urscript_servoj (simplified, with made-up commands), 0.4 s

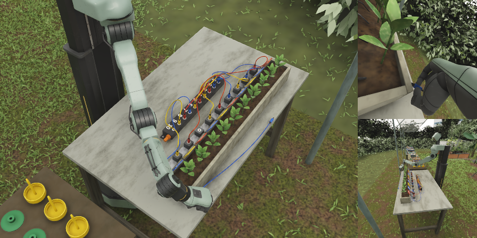R joints 36 52 49 36 -92 -75, 716 -304 848, 1 -1 -100, 73 69 0, 0, tips 22 42 128, 25 67 130, 8 54 76, -13 51 67. Torso joints 552. Base. Camera 1055 -921 2270, -37 52 -77, 81 58 0
servoj([0.6217, 0.9111, 0.8592, 0.6289, -1.6056, -1.3051])
rq_move(255)
set_thumb([0.022, 0.042, 0.128])
set_index([0.025, 0.067, 0.130])
set_middle([0.008, 0.054, 0.076])
set_ring([-0.013, 0.051, 0.067])
set_torso([0.552])
set_base([0.000, 0.000, 0.0000])

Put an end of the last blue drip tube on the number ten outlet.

servoj([0.6112, 0.8566, 1.1853, 0.6032, -1.6974, -1.2389])
set_thumb([0.024, 0.052, 0.124])
set_index([0.027, 0.058, 0.125])
set_ring([-0.013, 0.050, 0.068])
set_base([0.000, 0.000, -0.0002])
